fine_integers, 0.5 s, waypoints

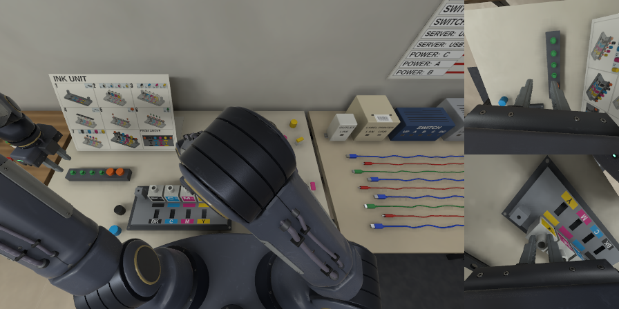R 328 95 894, -1 1 -100, -75 66 1, 19. L 378 527 973, 0 0 -100, 99 -17 0, 32. Base. Head 0 57. Camera 42 3 1544, 54 0 -84, 0 -100 0
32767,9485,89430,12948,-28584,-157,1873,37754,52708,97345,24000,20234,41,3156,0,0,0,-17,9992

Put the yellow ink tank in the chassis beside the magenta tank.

32828,9476,88881,12975,-28636,-103,3173,37766,52710,97355,24000,20235,43,3156,7,0,1,-17,9985
